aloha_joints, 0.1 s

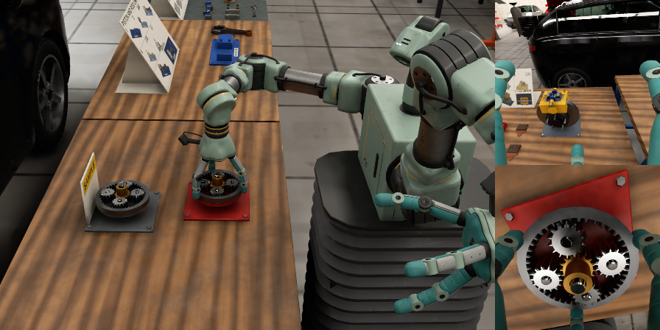R joints 88 33 -81 108 -130 120 -8, 464 -129 922, 0 0 -100, -73 -68 0, 128, tips 0 -72 149, 63 36 149, -63 35 149. L joints 167 19 69 108 30 143 114, 218 590 1301, 98 3 -19, 11 -89 44, 142, tips 0 82 147, 71 -41 147, -71 -41 147. Torso joints 303. Base. Camera 432 1140 1793, -3 -84 -54, -100 2 2
[2.908, 0.325, 1.206, 1.889, 0.531, 2.489, 1.986, 1.00, 0.000, 0.082, 0.147, 0.071, -0.041, 0.147, -0.071, -0.041, 0.147, 1.543, 0.572, -1.422, 1.894, -2.273, 2.103, -0.144, 0.90, 0.000, -0.072, 0.149, 0.063, 0.036, 0.149, -0.063, 0.035, 0.149, 0.303, 0.000, 0.000, 0.000]

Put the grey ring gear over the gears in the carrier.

[2.908, 0.325, 1.206, 1.889, 0.530, 2.489, 1.985, 1.00, 0.000, 0.082, 0.147, 0.071, -0.041, 0.147, -0.071, -0.041, 0.147, 1.543, 0.572, -1.428, 1.894, -2.271, 2.097, -0.164, 0.80, 0.000, -0.040, 0.150, 0.022, 0.014, 0.148, -0.020, 0.012, 0.148, 0.303, 0.000, 0.000, 0.000]
